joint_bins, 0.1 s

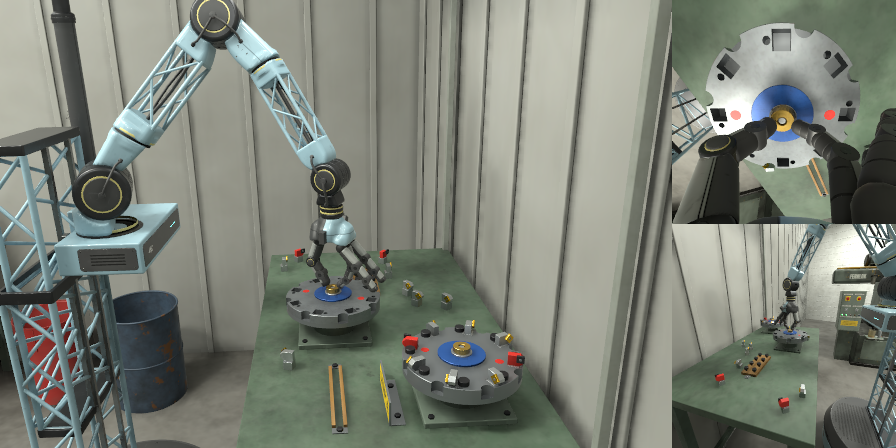R joints -17 35 -22 118 24 32 2, 626 -8 1002, -1 0 -100, 91 -41 -1, 19, tips 0 -22 176, 30 123 159, 0 20 178, -30 122 159. Torso joints 625. Base. Camera 631 -1371 1595, 0 95 -31, 100 -1 -3

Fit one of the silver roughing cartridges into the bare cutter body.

127 126 127 128 127 129 129 35 128 128 128 128 128 128 128 128 128 128 128 128 128 128 128 128
